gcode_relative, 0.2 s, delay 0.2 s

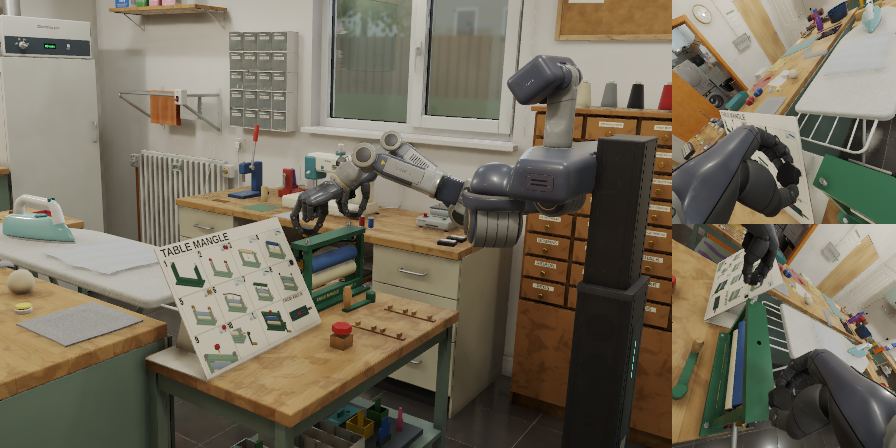R 665 -140 237, 7 3 -100, 51 86 6, 25, tips 15 26 124, 23 67 125, 6 66 126, -10 43 56, -22 42 51. L 618 138 243, 17 4 -98, -59 -79 -14, 25, tips 15 -26 124, 24 -65 125, 6 -66 125, -10 -43 56, -22 -42 51. Base. Camera -436 1483 644, 57 -79 -22, -81 -59 3

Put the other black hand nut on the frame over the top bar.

T1 G91 G1 X0.6 Y0.1 Z-0.3 A0.0 B0.0 C0.0 S10.4
T2 G91 G1 X7.8 Y-11.1 Z-1.5 A-0.9 B3.1 C2.5 S10.7
